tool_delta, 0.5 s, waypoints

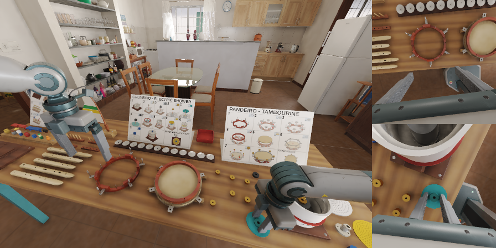R 266 567 210, 0 100 0, 1 0 -100, 37. L -337 346 331, 0 100 0, 99 0 -15, 128. Base. Camera 583, 0 55 83, 100 0 0

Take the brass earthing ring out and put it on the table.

R501500473 L500501499500500500500 B500500500
